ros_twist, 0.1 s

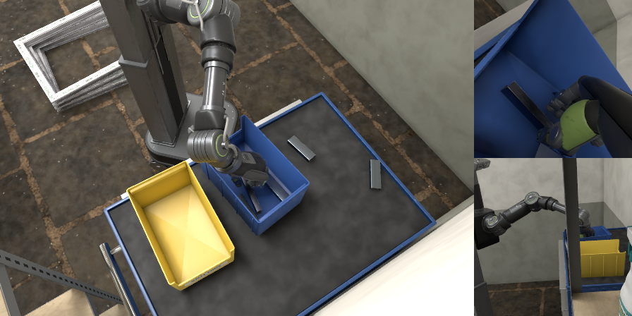R 398 -539 45, -2 -25 -97, 80 58 -16, 28, tips 16 28 113, 24 72 114, 6 73 114, -11 39 66, -24 37 61. Camera 473 -899 908, -12 43 -90, 97 24 -1

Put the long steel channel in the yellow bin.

twist: {linear: {x: -0.005, y: 0.006, z: -0.047}, angular: {x: 0.00, y: 0.00, z: 0.00}}
gripper: {position: 0.028}
thumb: {thumb_x: 0.000, thumb_y: 0.000, thumb_z: 0.000}
index: {index_x: 0.000, index_y: 0.000, index_z: 0.000}
middle: {middle_x: 0.000, middle_y: 0.000, middle_z: 0.000}
ring: {ring_x: 0.000, ring_y: 0.000, ring_z: 0.000}
little: {little_x: 0.000, little_y: 0.000, little_z: 0.000}
